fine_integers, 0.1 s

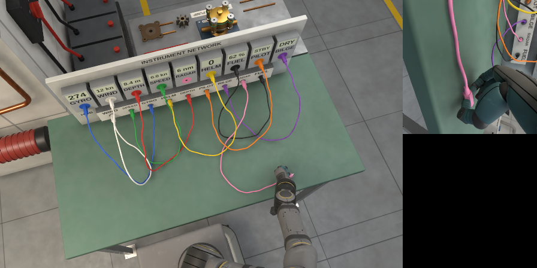R 262 -393 2, 0 -65 -76, 99 13 -11, 4, tips 14 26 90, 15 49 91, 5 36 62. Base. Camera 66 -12 1181, 35 -10 -93, -29 -96 -1
26202,-39255,193,16722,19827,-7317,372,1441,2647,9011,1530,4925,9063,537,3634,6178,0,0,0

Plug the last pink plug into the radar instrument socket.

26092,-39131,490,16548,20094,-7367,0,1741,4947,7511,2030,2725,7463,536,3635,5910,-2,5,-1
